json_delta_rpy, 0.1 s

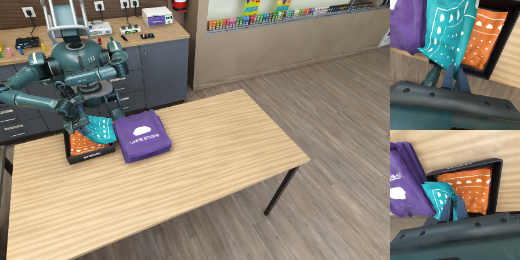R 478 -77 164, -11 18 -98, 0 -98 -18, 10. L 323 -76 168, 11 19 -98, 0 -98 -19, 9. Base. Camera 1480 34 1102, -61 34 -72, 43 90 6

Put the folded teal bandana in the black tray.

{"right": {"position": {"x": -0.3, "y": -6.3, "z": -5.3}, "rotation": {"roll": -0.4, "pitch": 0.1, "yaw": 0.0}, "grip": 0.01}, "left": {"position": {"x": 0.0, "y": -5.9, "z": -4.9}, "rotation": {"roll": -0.3, "pitch": 0.1, "yaw": 0.0}, "grip": 0.04}}
